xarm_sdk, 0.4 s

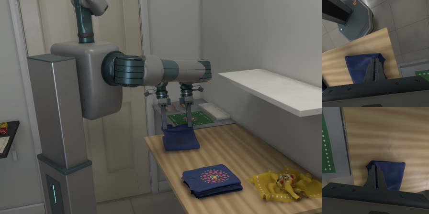R 659 -24 75, -12 -18 -98, -64 -74 21, 5. L 549 67 74, -12 -18 -98, 64 74 -21, 4. Base. Camera -724 -1213 764, 67 68 -30, 70 -71 -5
right.set_servo_cartesian([659.2, -24.1, 74.7, 167.6, -1.5, -40.2])
right.set_gripper_position(31)
left.set_servo_cartesian([548.7, 66.8, 74.0, -167.9, 1.4, 139.5])
left.set_gripper_position(29)
base.move(0.0, 0.0, 0.0)

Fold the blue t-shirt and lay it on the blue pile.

right.set_servo_cartesian([675.5, -4.9, 42.9, 165.3, -0.6, -40.6])
right.set_gripper_position(40)
left.set_servo_cartesian([564.7, 86.0, 42.5, -165.1, 0.8, 139.7])
left.set_gripper_position(0)
base.move(-0.2, 0.1, 0.0)
